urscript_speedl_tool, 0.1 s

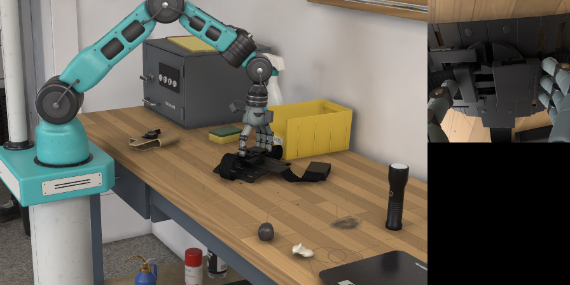R 116 610 1886, -4 100 -5, 63 7 78, 86, tips 0 -51 121, 19 49 123, 0 50 123, -19 49 123. Camera 667, 0 30 95, 100 -1 0

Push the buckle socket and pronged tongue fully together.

speedl(in_tool([0.003, 0.002, 0.005, 0.00, 0.00, 0.00]), a=5)
rq_move(49)
set_thumb([0.000, 0.000, 0.000])
set_index([0.000, 0.000, 0.000])
set_middle([0.000, 0.000, 0.000])
set_ring([0.000, 0.000, 0.000])
